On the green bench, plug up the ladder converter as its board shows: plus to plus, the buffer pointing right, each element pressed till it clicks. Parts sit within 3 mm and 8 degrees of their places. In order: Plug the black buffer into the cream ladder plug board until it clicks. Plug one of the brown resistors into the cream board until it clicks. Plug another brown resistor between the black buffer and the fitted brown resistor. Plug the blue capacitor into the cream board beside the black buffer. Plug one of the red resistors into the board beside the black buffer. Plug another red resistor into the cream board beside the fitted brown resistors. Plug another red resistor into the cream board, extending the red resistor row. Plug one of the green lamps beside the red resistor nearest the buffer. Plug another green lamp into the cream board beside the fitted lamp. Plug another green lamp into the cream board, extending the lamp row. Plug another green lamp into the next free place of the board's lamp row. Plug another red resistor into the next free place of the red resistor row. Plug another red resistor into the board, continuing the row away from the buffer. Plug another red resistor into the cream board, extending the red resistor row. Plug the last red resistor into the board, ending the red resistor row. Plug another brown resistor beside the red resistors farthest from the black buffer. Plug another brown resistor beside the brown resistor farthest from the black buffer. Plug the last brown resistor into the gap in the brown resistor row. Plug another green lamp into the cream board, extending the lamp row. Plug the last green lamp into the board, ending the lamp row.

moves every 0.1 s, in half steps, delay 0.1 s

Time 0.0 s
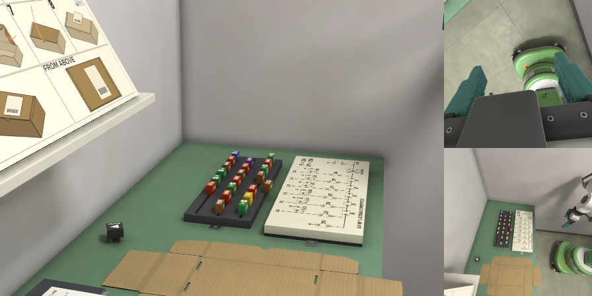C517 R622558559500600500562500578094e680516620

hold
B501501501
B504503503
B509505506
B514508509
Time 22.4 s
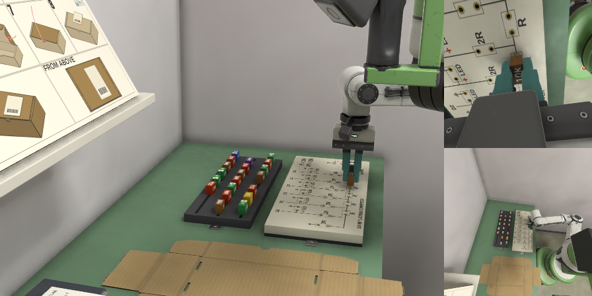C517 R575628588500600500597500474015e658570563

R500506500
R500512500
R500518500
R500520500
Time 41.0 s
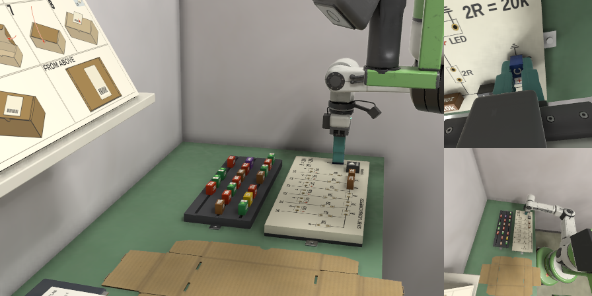C517 R576630632500600500526500596015e642565577

hold
hold
R500496500500500500514
hold
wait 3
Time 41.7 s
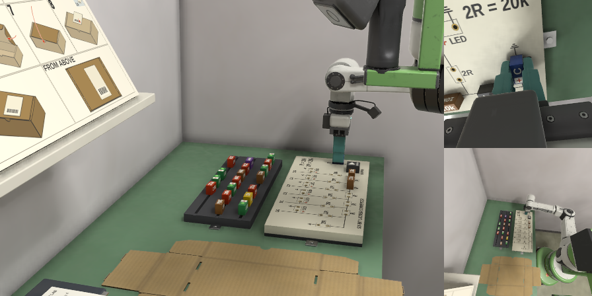C517 R576630632500600500526500596021e642565577

hold
R500492500
R500474500
R494464499500494500500
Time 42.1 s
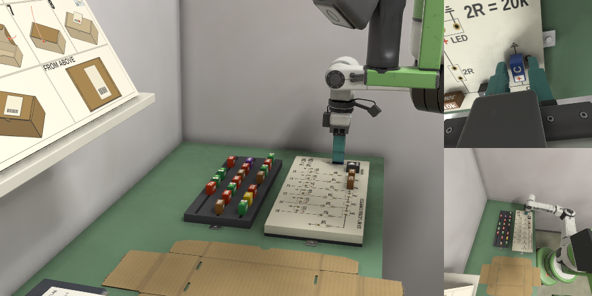C517 R576628632500600500526500596029e642565577

R483468497500482500500
R459480494500462500500
R434490490500438500500e458484526
R412498487500418500500e444488531
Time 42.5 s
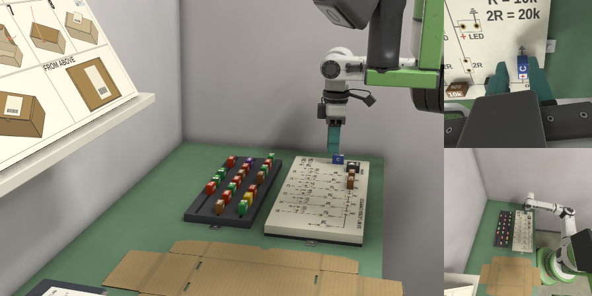C517 R570623631500600500506500600029e640561579

R401500486500408500500e430490535
R396500486500402500500e424492533
R394500485500400500500e421492529
R399500485500404500500e422492525
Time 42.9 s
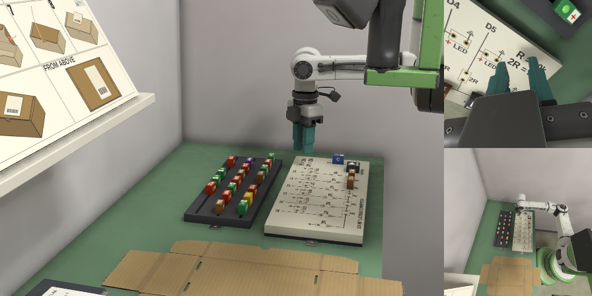C517 R549623629500600500441500581029e626559586

R406500485500410500500e425494520
R423504488500428500500e439500512
R449514492502450501500e455506508
R473516495502472501500
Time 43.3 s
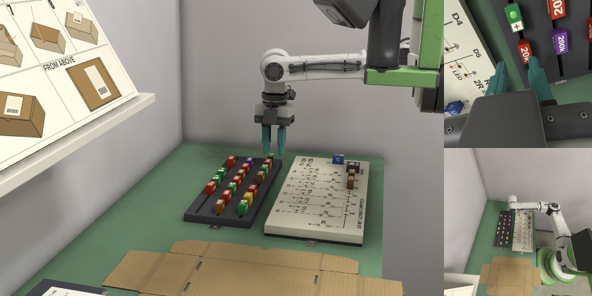C517 R531623626500600500406501534029e610558590

R489508498
hold
hold
R500516500500500500500
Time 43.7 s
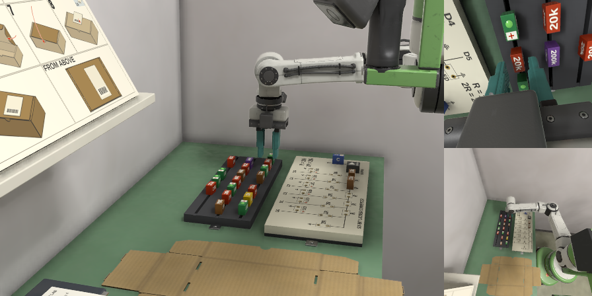C517 R529625626500600500404500527029e607559591

R500532500500498500500
R501534498
R501522498
R500510500
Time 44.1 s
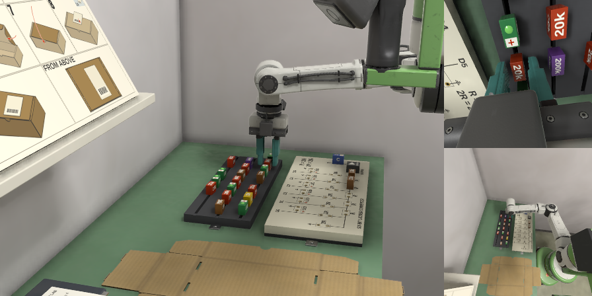C517 R529631625500600500403500526029e607562591

hold
hold
R500500500500500500471
hold
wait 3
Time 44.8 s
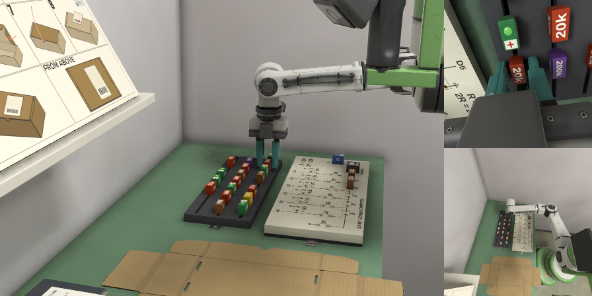C517 R528632626500600500403500526029e607563590

hold
hold
hold
hold
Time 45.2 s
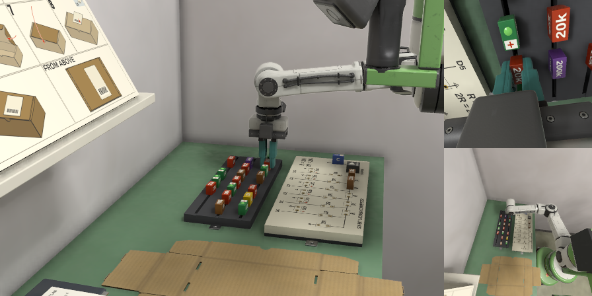C517 R528632625500600500403500526015e607563590

hold
R500478500
R503456499500502500500
R512442496500512500500e518464501
R525444489500526500500
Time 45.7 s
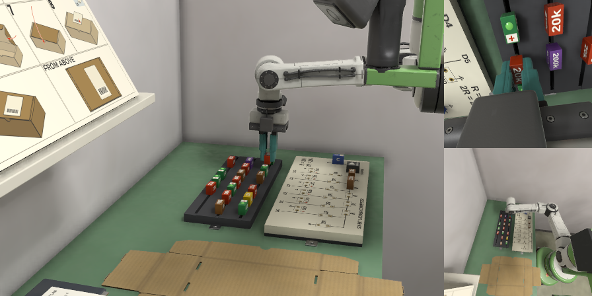C517 R529626625500600500404500528015e607561591

R548456482500550500500
R568474476497572501500
R584490469497588501500e585500476
R589496465500596500500e591500469
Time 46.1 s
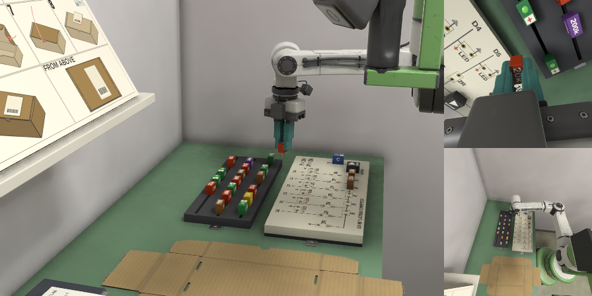C517 R540618621500600500423500564015e618556589

R591500466500600500500e590506463
R591502466498600499500e582510461
R587512469498594499500e581516455
R579522471500584500500e569524455
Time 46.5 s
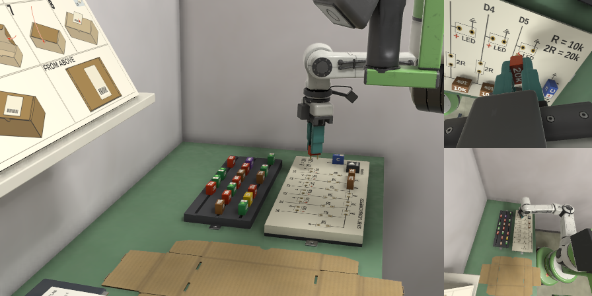C517 R560618614500600500485500599015e637558581

R557530479500562500500e550524465
R535530489498540499500
R515520495498520499500
hold
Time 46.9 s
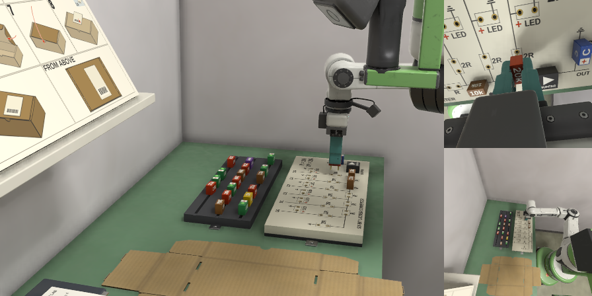C517 R570624610500600500525500597015e648562574

hold
R500498500
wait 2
R500508500
R500516500
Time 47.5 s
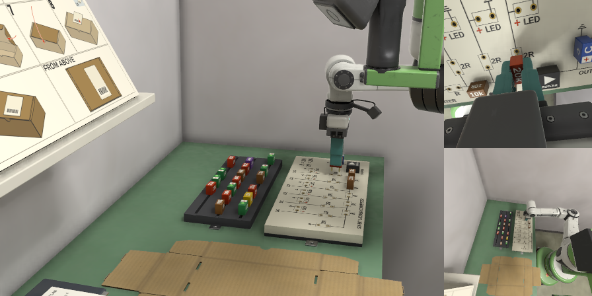C517 R570625610500600500526500596015e648563573

R500522500
R501522498
R500524500
R500524500
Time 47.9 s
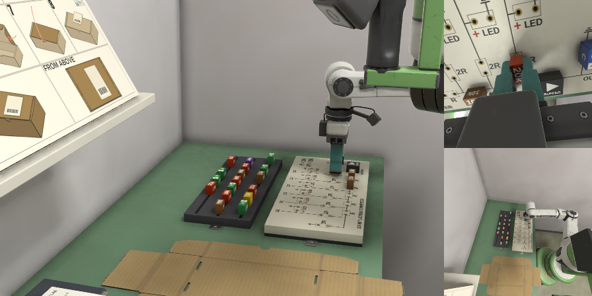C517 R571629610500600500526500596015e648565573

R500526500
R500532500
R500526500
R500518500
R500508500
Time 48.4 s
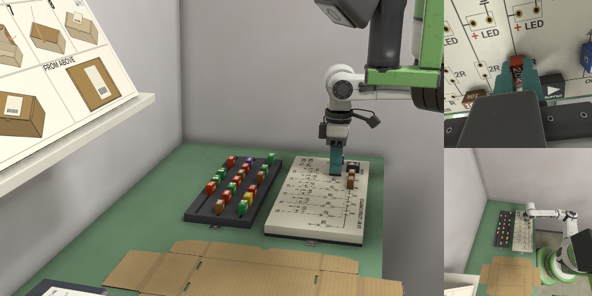C517 R570630610500600500526500596015e648567573

R500498500
R500496500
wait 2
R500496500500500500514
hold
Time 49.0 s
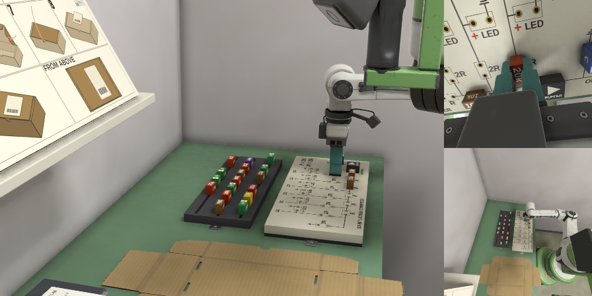C517 R570630610500600500526500596015e648567573

hold
hold
hold
hold
R500490500
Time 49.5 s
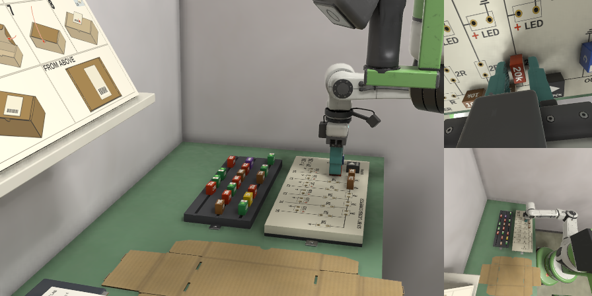C517 R570630610500600500526500596029e648567573

R500474500
R495466501500494500500e499476506
R481470505500486500500e486474515
R456478515500470500500e461480530
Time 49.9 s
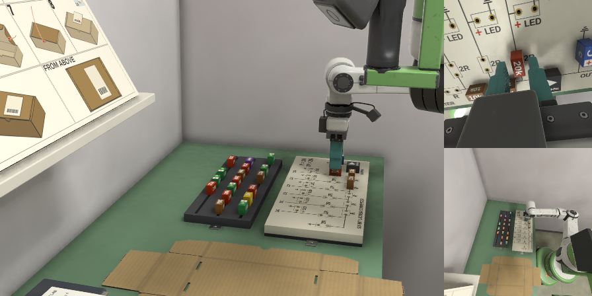C517 R570625610500600500525500597029e648564573

R426490525500450500500e434484544
R403498532500434500500
R389500536500426500500
R383500539500420500500
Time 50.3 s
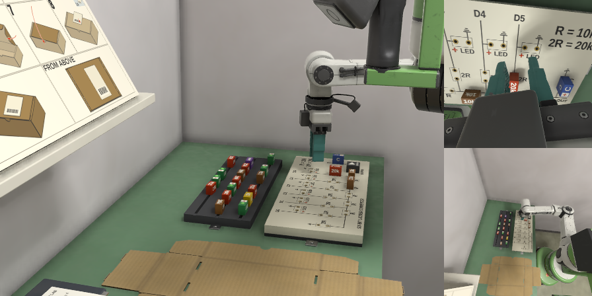C517 R556623615500600500491500600029e635560582

R380500540502418501500e383490539
R380498540502420501500e382488529
R382498541502420501500e374490522
R386500538500422500500e376492511
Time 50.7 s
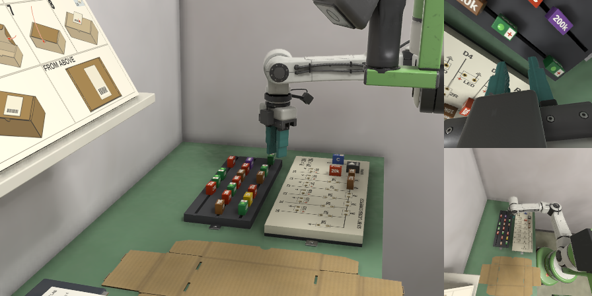C517 R531623623500600500437500578029e610558590

R394500536500426500500e382496501
R414504530502440501500e403500495
R443514521502460501500e429504494
R469516512502480501500
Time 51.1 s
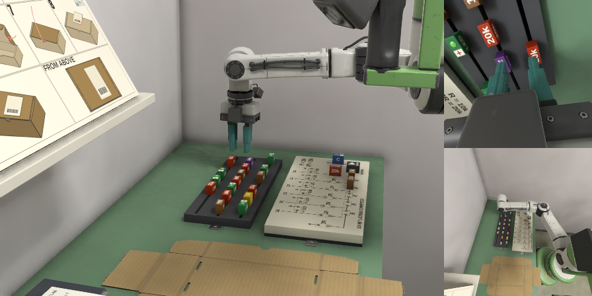C517 R508623631500600499407501536029e585557592

R490508505502492501500
hold
hold
hold
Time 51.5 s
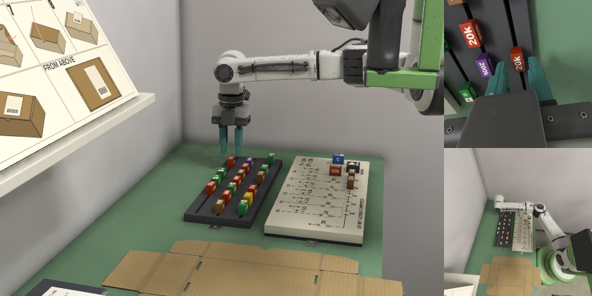C517 R504625632500600500404500527029e580558591

R501518498
R501534498500498500500
R501534498
R500520500
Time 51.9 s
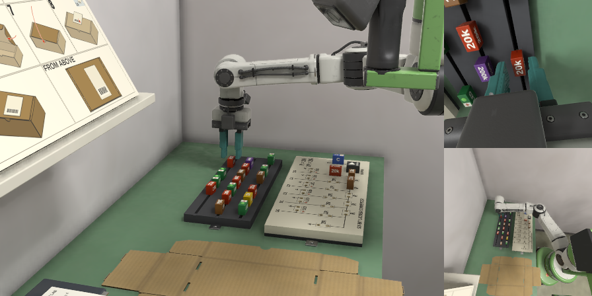C517 R504629632500600500403500526029e580560591

R500510500
hold
hold
R500498500500500500471
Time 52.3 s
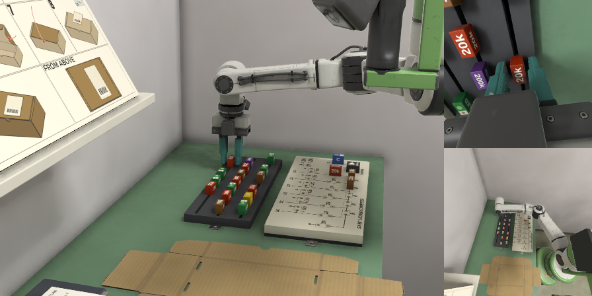C517 R504632632500600500403500526029e579562590

hold
hold
hold
hold
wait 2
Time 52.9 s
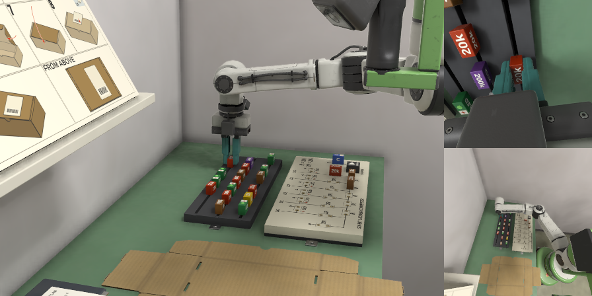C517 R504632632500600500403500526015e579562590

hold
R502478501
R503456499500502500500
R514442492500510500500e521464508
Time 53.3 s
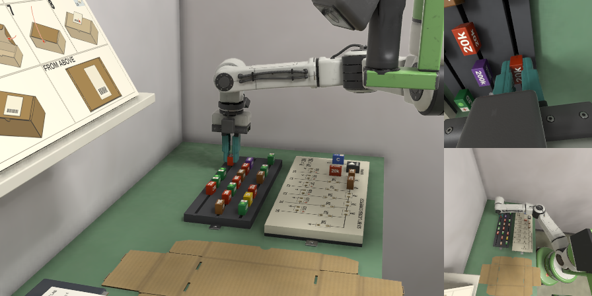C517 R505629632500600500403500526015e579561591

R529444483500520500500
R556456469500540500500
R581474455497558501500
R600490446497572501500e622500495
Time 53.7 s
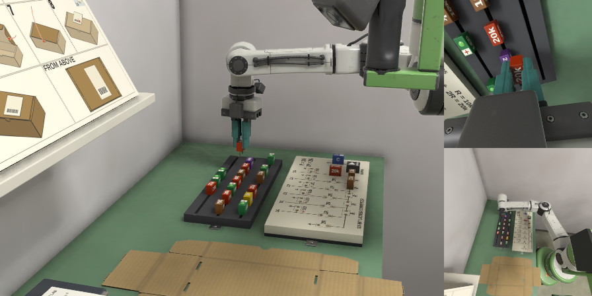C517 R513619627500600501411500546015e589555592

R610498438498580499500e625502487
R614500436498582499500e623504479
R614502436498582499500e625510468
R616500437498582499500e617510461
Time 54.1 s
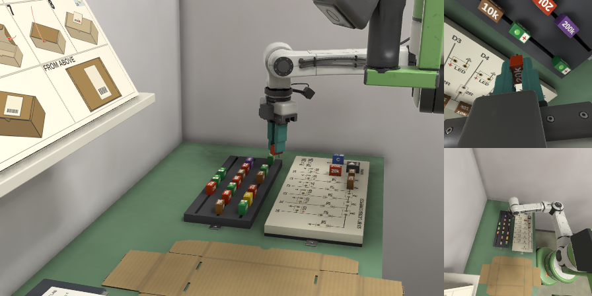C517 R536618614500600501451499587015e615556590

R613502437498582499500e612508454
R605510442498576499500e608514446
R595516448500568500500e595518443
R568530462498550499500
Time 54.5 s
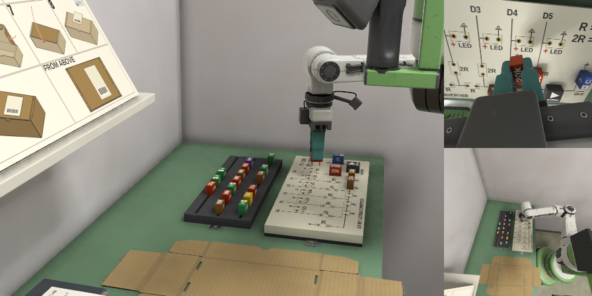C517 R559619602500600501506499600015e640558580

R541536476498532499500
R519524488
R507508497500504500500
R500500500
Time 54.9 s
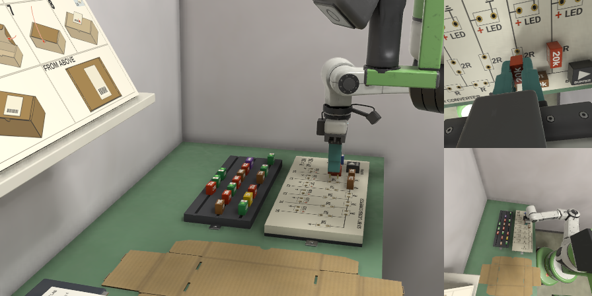C517 R567624597500600500526500597015e649563573

hold
R500500500
R500508500
R500516500
R501520503
